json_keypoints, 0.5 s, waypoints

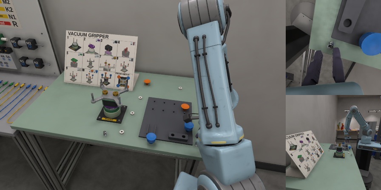R 165 -283 49, 18 19 -97, 72 -69 0, 23. Base. Camera 149 261 651, 35 -70 -62, -89 -46 2
{"arm": {"points": [143.3, -305.6, 164.8, 149.3, -268.3, 48.9, 180.3, -297.9, 48.9]}, "base": [0.0, 0.0, 0.000]}

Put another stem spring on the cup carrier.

{"arm": {"points": [149.1, -302.1, 141.3, 153.8, -265.5, 25.1, 185.1, -294.8, 25.1]}}
